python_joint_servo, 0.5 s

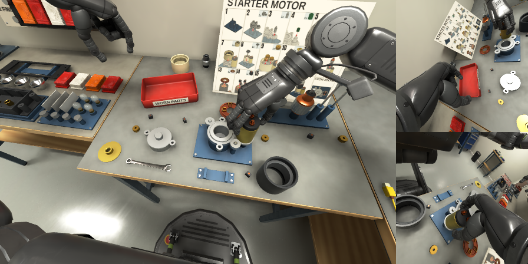R joints 97 40 -77 106 121 -78 -51, 392 -67 934, 0 1 -100, -46 89 1, 63, tips 15 8 124, 23 85 125, 6 86 125, -10 39 65, -21 39 59. L joints 121 68 -84 103 112 -78 -10, 461 277 1062, 0 0 -100, -65 76 0, 32, tips 15 -14 125, 15 -80 125, 6 -43 74, -10 -40 66, -22 -39 60. Torso joints 196. Base. Camera 139 15 1266, 53 12 -84, 17 -98 -2
right.servo_j([1.686, 0.698, -1.344, 1.851, 2.117, -1.355, -0.899])
right.gripper.move(0.063)
right.move_thumb(0.015, 0.008, 0.124)
right.move_index(0.023, 0.085, 0.125)
right.move_middle(0.006, 0.086, 0.125)
right.move_ring(-0.010, 0.039, 0.065)
right.move_little(-0.021, 0.039, 0.059)
left.servo_j([2.120, 1.193, -1.458, 1.800, 1.959, -1.367, -0.172])
left.gripper.move(0.032)
left.move_thumb(0.015, -0.014, 0.125)
left.move_index(0.015, -0.080, 0.125)
left.move_middle(0.006, -0.043, 0.074)
left.move_ring(-0.010, -0.040, 0.066)
left.move_little(-0.022, -0.039, 0.060)
torso.move(0.196)
base.move(0.000, 0.000, 0.000)

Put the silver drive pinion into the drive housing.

right.servo_j([1.778, 0.673, -1.303, 1.806, 2.196, -1.423, -0.858])
right.gripper.move(0.062)
right.move_index(0.023, 0.085, 0.126)
right.move_ring(-0.010, 0.040, 0.066)
right.move_little(-0.021, 0.040, 0.058)
left.servo_j([2.117, 1.193, -1.460, 1.800, 1.957, -1.363, -0.173])
left.move_index(0.015, -0.079, 0.125)
left.move_middle(0.006, -0.044, 0.074)
left.move_little(-0.021, -0.039, 0.060)
torso.move(0.197)
